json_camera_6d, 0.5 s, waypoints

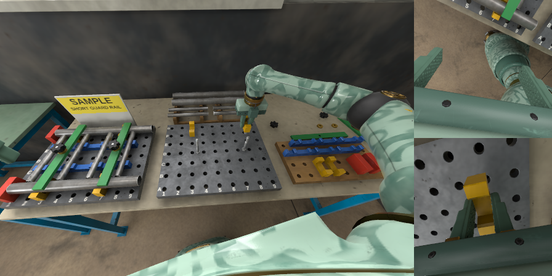R 172 -60 611, 1 64 77, 100 -5 4, 24. L -393 41 221, 1 64 77, 97 -20 16, 110. Base. Head -15 51. Camera 524, 0 -63 -77
{"right": {"position": [0.172, -0.060, 0.611], "rotation": [-0.065, -0.767, 0.638, 0.998, -0.054, 0.037], "gripper": 0.024}, "left": {"position": [-0.393, 0.041, 0.221], "rotation": [-0.260, -0.745, 0.614, 0.965, -0.205, 0.161], "gripper": 0.110}, "base": [0.000, 0.000, 0.000], "head": [-0.261, 0.883]}

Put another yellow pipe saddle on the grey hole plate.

{"right": {"position": [0.128, -0.071, 0.647], "rotation": [-0.065, -0.769, 0.636, 0.998, -0.054, 0.037], "gripper": 0.000}, "left": {"position": [-0.393, 0.041, 0.221], "rotation": [-0.260, -0.745, 0.615, 0.965, -0.206, 0.160], "gripper": 0.110}, "base": [0.000, 0.000, 0.000], "head": [-0.261, 0.883]}
